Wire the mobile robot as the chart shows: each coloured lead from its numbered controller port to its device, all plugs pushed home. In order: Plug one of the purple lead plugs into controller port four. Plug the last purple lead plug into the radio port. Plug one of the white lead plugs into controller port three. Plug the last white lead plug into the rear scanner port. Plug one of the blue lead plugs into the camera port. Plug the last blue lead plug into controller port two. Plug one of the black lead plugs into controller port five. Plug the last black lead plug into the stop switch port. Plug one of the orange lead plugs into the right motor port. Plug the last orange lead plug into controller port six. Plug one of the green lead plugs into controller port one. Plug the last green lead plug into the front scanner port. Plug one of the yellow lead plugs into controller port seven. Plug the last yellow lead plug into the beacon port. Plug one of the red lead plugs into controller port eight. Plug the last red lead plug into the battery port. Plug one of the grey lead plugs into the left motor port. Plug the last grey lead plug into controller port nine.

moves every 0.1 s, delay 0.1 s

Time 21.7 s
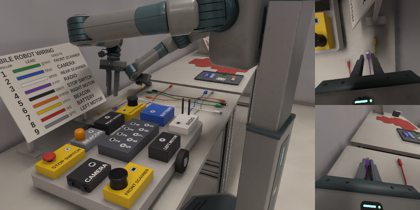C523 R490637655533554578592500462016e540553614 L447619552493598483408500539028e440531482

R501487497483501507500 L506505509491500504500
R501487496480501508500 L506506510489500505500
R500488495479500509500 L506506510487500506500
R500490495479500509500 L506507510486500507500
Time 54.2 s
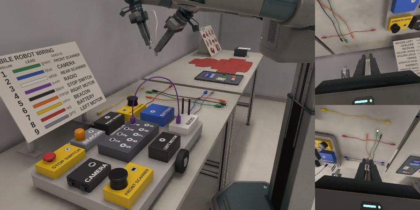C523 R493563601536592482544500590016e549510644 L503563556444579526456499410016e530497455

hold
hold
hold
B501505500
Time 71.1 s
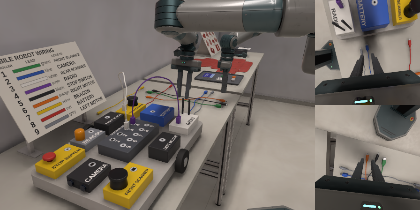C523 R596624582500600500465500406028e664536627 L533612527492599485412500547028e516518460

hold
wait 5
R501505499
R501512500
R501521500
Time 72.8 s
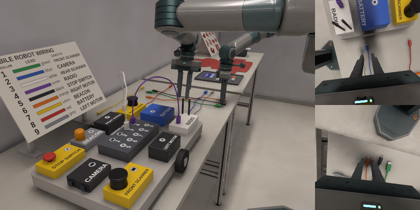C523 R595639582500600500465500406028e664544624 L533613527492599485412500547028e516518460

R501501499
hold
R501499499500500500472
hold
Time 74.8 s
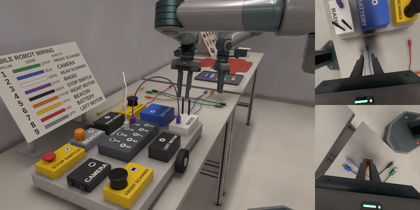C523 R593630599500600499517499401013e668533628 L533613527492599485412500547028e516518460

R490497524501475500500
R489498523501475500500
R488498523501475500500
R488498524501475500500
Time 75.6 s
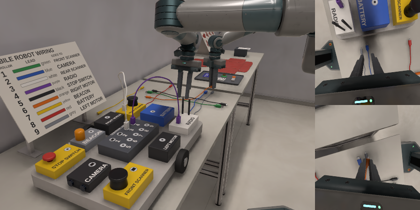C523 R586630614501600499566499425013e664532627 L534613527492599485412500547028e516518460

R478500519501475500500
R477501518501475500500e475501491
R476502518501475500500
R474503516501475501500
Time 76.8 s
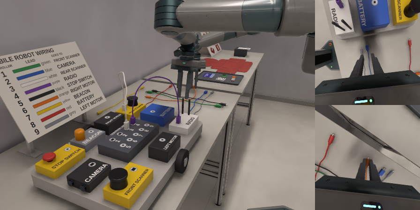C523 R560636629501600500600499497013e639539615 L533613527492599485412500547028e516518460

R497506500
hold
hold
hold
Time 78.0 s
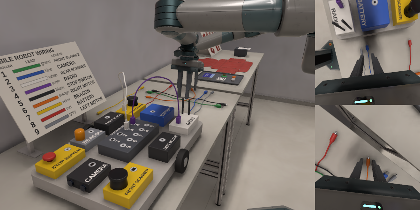C523 R558639630501600500600499503034e636541612 L533613527492599485412500547028e516518460

hold
R502493499 L501499500499501501500
R502487499 L502500501496501502500
R505476497501502501500e505484508 L502503502492501505500
R510468495502505500497 L503506503487500507500
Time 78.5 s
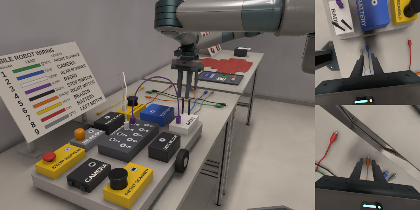C523 R558637629501600500600499502034e637539613 L534613527491598483412500548028e517518463

R520463492503511500500 L503512504481500511500
R528463487505516500500 L504517504476500514500
R536468484506521499500 L504522505473500516500
R539473482508523499500 L504525505471500516500
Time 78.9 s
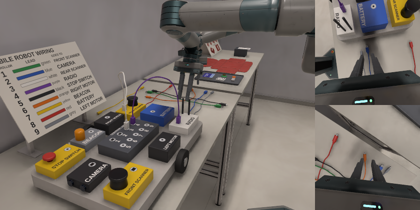C523 R563627627500600504600500492031e644532619 L534617528482592465412501548028e522520477

R537480482508524498500e520481511 L504527505472501516500
R533486483507522497497 L503526504475501514500
R525491486505518497500 L502520502482501511500
R517494490503512497500 L501513501488501508500
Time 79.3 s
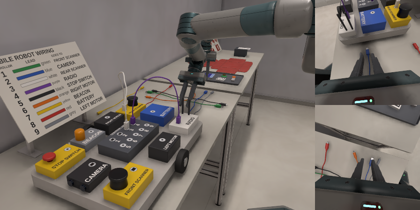C523 R575620622503599513594501467028e653524624 L535626530467571438412501548028e539533501

R509497494502507498500 L500507499494501505500
R504498496
hold
hold
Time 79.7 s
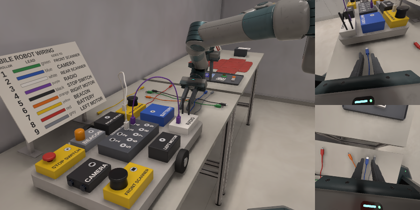C523 R579619620507599516590501456028e653523625 L536629531462562431412501548028e548540507

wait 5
L500499498
hold
hold
L497501494
L494503488500499500500
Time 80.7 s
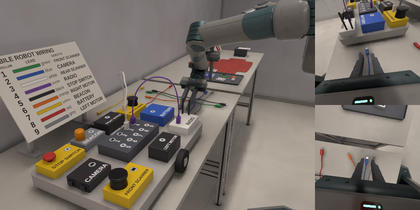C523 R579619620507599515590500456028e653523625 L535629531462562431412500548028e548540507

L490506480500498500500
L488508475500497500500e488502487
L488510474
L489512477
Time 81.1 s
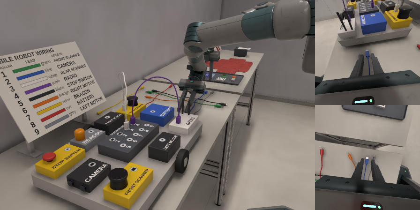C523 R579619620507599515590500456028e653523625 L533631526463561430412500547028e544540504

R501499499 L493512484500499500500
L495512489
L498509494
L499506497
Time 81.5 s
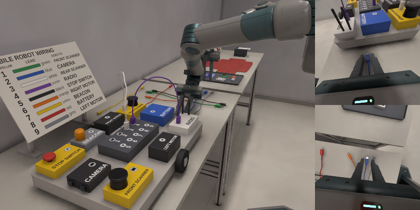C523 R579619620507599516590500456028e653523625 L529636520464561430411500545028e542543500

L500503498
hold
hold
L501499499501500500472
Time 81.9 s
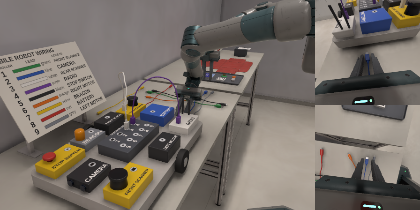C523 R579619620507599515590500456028e653523625 L529637519464561429411500545028e542543500

hold
hold
hold
L500499498
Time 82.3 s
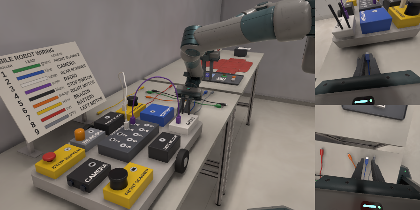C523 R579619620507599515590500456028e653523625 L529637519464562430411500545016e542543500

R500499498501500500500 L500498498501500499500
R499500496502500499500 L500496499504500498500
R498502494505500497500 L501492500508500496500
R497504492508500496500 L501489500512500494500
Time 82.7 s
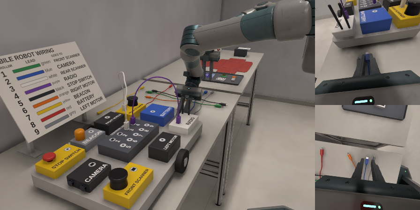C523 R579619620507598516590500456028e653523624 L529637519465563431411500546016e541542499

R496505490511500495500 L502487501516500492500
R496505489513500494500 L502487502518499490500
R495506488515500493500 L503488503520499489500e470475463
R496507488516500492500 L503491504520499489500
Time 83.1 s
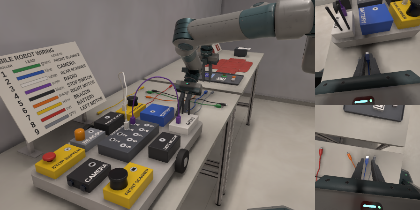C523 R578621617513596527590500456028e645524621 L530633520470576442411500546016e532535490

R495507489517500491500 L503492504521500489500
R495506489518500491500e455509469 L504494504521500489500
R495506489518500491500e457510467 L504494504521500489500
R495506488518500491500 L504494504521500489500
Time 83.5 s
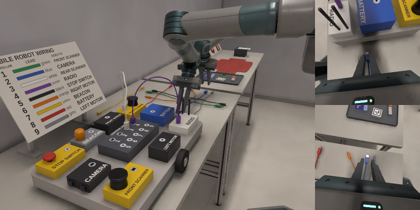C523 R576623614522587544590500456028e632526613 L531631522480590462411500546016e522528476

R496506489518500491500 L503493505521500489500
R496507489518500492500 L504494505520500489500
R496507489517499492500 L504494505520500489500
R496507489517499492500 L504494505520500489500
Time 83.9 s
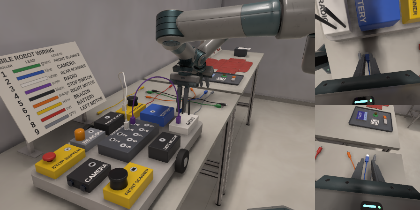C523 R574626610531572563590500456028e617533598 L532629524494599488411500546016e515527455

R496506490516499492500 L504494504519500490500
R496505491514500493500 L503494504517500491500
R498503493511500495500 L503495503513500493500
R499502496508500497500 L503497502509500495500
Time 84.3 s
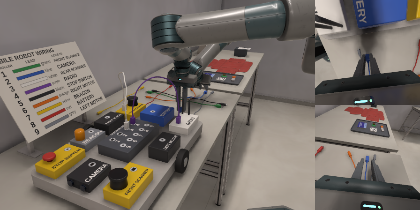C523 R573629606536556574590499456028e609540586 L532627525505599509411500546016e513530440

L502498502
hold
L502499501501500500500
hold
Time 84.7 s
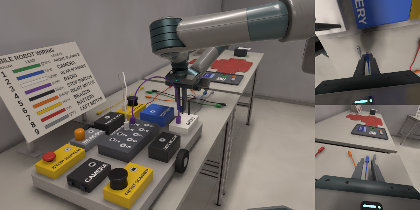C523 R572629606537552577590500456028e608542584 L533627526508599515411500546016e513530437

hold
L501499499
hold
hold
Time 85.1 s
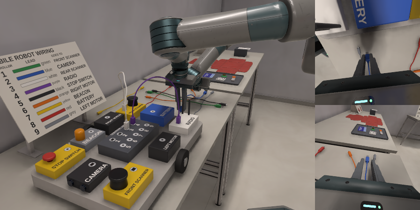C523 R572629606537552577590500456028e608542584 L533627526508598516411500546016e513530437

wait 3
L502499501
R502499501 L503499502
hold
hold
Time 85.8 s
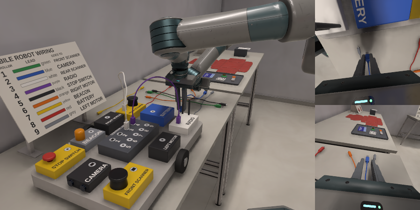C523 R572629606537552577590500456028e608542584 L533627526508598515411500546016e513531437

hold
R502499500
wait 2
R504501505
R507504511
R511509519
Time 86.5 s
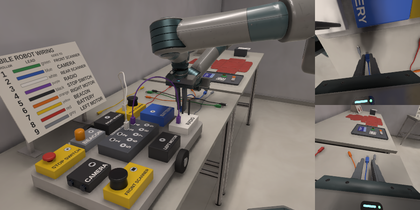C523 R573629607537552577590500456028e608542585 L533627526508598515411500546016e513531437

R514513524500499500500e508506509
R513516523
R510516517
R506513509
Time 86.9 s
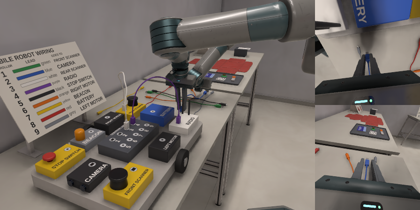C523 R576634614537551577590500457028e611544588 L533627526508598515411500546016e513531437

R503509504
hold
R501502500
hold
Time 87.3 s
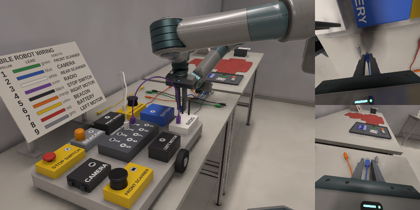C523 R577637616537551577590500457028e612546587 L533627526508598515411500546016e513531437

R502500500500500500472
hold
hold
hold
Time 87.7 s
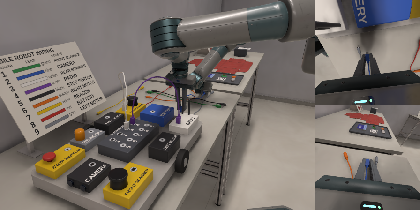C523 R577637616537551577590500457016e612546587 L533627526508598515411500546016e513531437

R501498499499500500500 L502498500
R501495498497499501500 L502497501501499500500
R500490496495498502500 L502495502502498499500
R499482494491497504500 L502493503503496498500
R498475492487496506500 L503490503504495498500e499496494
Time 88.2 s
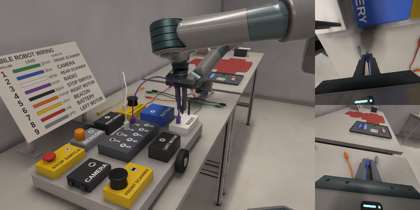C523 R577636615536554577591500458016e612544589 L533627526508598516411500545016e513530437

R497469491483494507500 L503486504505493498500
R498466491480492508500 L502480505506492498500
R499465493479491508500e532456539 L501476505506490498500
R500466494479490507500 L501472505506489498500
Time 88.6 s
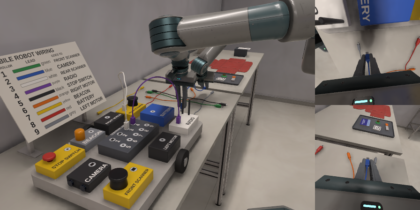C523 R575626612524571566594500466016e622528604 L533622528509597523407500537016e513528432

R500467495479489506500 L501470505506488498500
R500467496479489505500 L501468505506488498500
R500468497479489505500 L501468505507488498500
R500468497479488504500 L501467505507488498500
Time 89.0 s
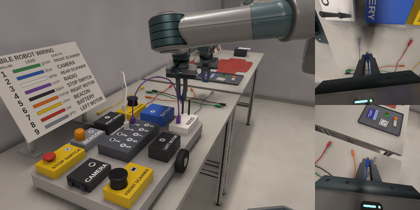C523 R575615610512586550598499478016e635516615 L533612530508595531403500524016e513525427

R500468497479488504500 L501468504507488498500
R501468497479488503500 L501467504506488499500
R500468497479489502500 L500468504506488499500e500488492
R500469497479489501500 L501468505507488500500
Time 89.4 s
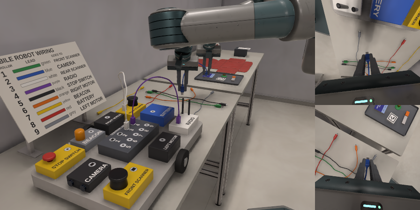C523 R575606609504595531600499490016e645512621 L533603531505592538401500511016e513523423

R500468497479488501500 L500468505507488500500
R500469497479488500500 L500469504507488500500
R500468495479488500500 L500468505506488500500
R499467491479488499500 L501467508506488500500
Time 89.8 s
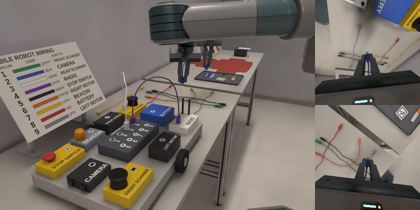C523 R575594608500600504600499506016e656509626 L533591533498588547400500495016e513519419

R497466486479488498500e495496498 L500467513506487501500
R495465479480487497500e485495494 L500466520506486501500
R491462470481486496500e475495490 L500466527506485501500
R490461464482485495500 L499465533506485502500
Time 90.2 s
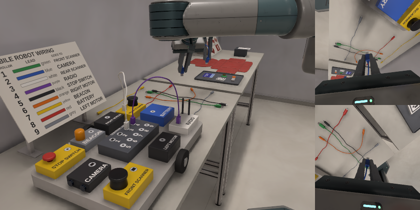C523 R573583603504598481598500521016e654507625 L532580538490585552402500480016e512516423

R488459460482485495500 L499465536506485502500
R489462461483485494500 L499466535506485502500
R490464463484486494500 L499468533505486502500e502486540
R492469468487488494500 L500472528504488502500e503485536
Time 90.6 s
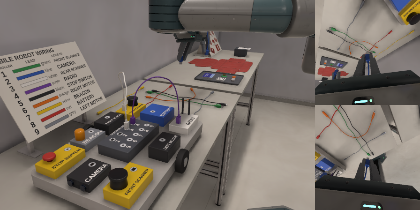C523 R569570591515592463593500537016e643506620 L532569549479581554407501463016e512512436

R494477476490492496500 L500480520503491502500
R497485485494495497500 L501487512503494502500
R499492492 L501493506
hold
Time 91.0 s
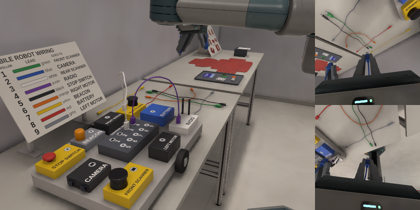C523 R567563584523586455589500546016e637506616 L531563556472579554411500454016e513509443

hold
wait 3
L501499499
R501500498
hold
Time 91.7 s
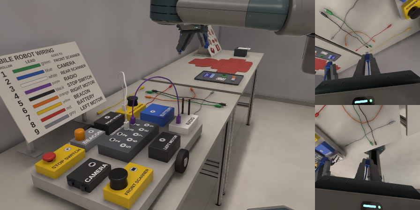C523 R567562583524586455589500547016e636506616 L531562557471579555412500453016e513509444

L501499499
R501499499
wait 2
L501499499 B501502502
B503508510
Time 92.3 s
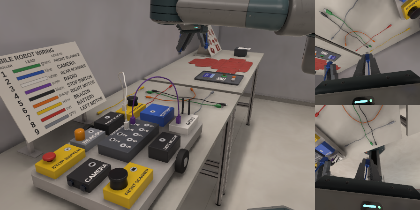C523 R566562583524586455588500547016e636506615 L531562556471579555412500453016e513509443

B506517523
L498500497500500499500 B510528536
B514538548
B517547559
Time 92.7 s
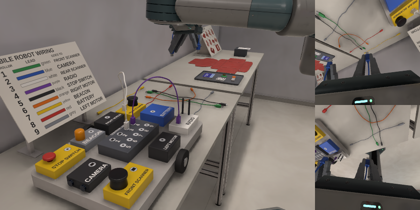C523 R547562567528586457584500555016e612506605 L514562537466579551417500445016e506509422

B518553568
B519557573
B519560577
L504497499 B519561578
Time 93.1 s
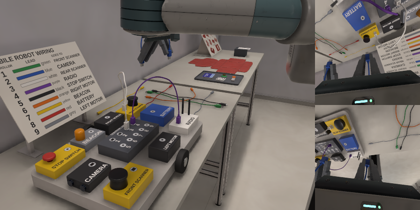C523 R512563530536586463572500569016e576506584 L485562495458579545428501431016e500509387

B519559576
B518556572
B517550565
B515543555
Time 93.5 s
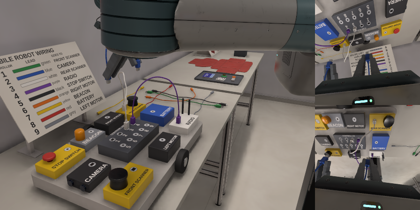C523 R482563478543586472555499583016e532506546 L463562438449579535444501417016e501509336

B512534544
B509525532
B505513519
hold
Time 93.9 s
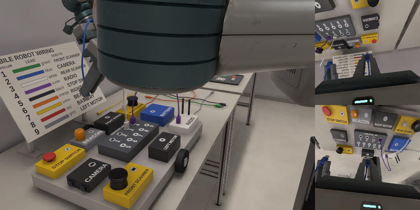C523 R470562447546586478545499589016e508506516 L456562405445579529455501411016e507509304

hold
hold
hold
hold
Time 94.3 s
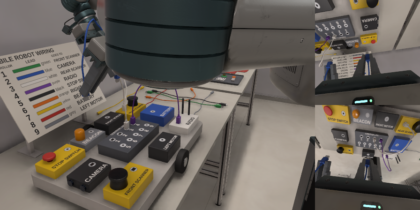C523 R471562449546586477545500589016e508506516 L457562407445579528455500411016e508509304

hold
hold
hold
hold
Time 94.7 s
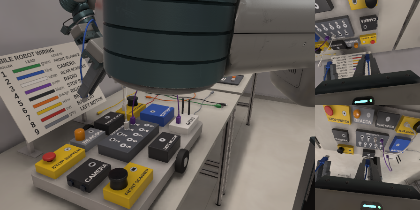C523 R470562448546586477545500589016e508506515 L456562406445579528455501411016e508509303

R502504501 L502504501
R502511499 L501511500
R501523498 L501525498
R501534498 L501536498
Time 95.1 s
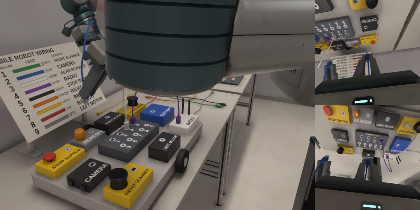C523 R470566448546586477545500589016e508508515 L457566406445579528455500411016e508511304

R501545498e497526495 L501548498e500521499
R502553498499500500500e497529494 L502556498500500501500e501537500
R502555498e497530493 L502559498e502540500
R502554498e498531492 L503558498e503545501
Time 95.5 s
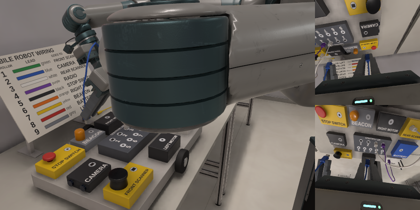C523 R470580447547585477545500589016e507514515 L457581405445579528455500411016e508518303

R502550498e498530491 L501553498e503538503
R502546499e498527491 L502549499e503532504
R501539500 L502541500
R501532501 L502533500
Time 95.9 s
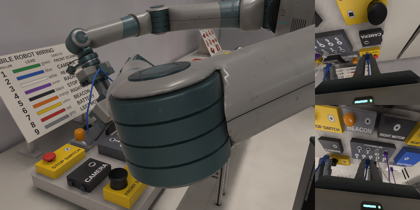C523 R470599447547585476545500589016e507526513 L457601405445579528455500411016e509533304

R501523500 L502524500
R502515500 L501516500
L501508500
hold
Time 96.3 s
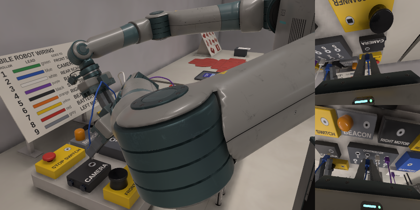C523 R470605447546585476545500589016e507529512 L457607405445579528455500411016e510538304

R501500500
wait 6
R501498500
hold
hold
R501500500 L501501500
R501503499 L501503499
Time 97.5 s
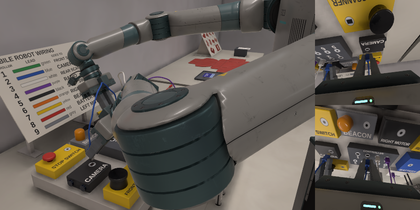C523 R470605446546585476545500589016e507530512 L457608405445579528455500411016e510538304

R501506499 L501506499
R501507499500499499500 L501508499
R501508499 L501509499
R501508499 L501508500500499501500
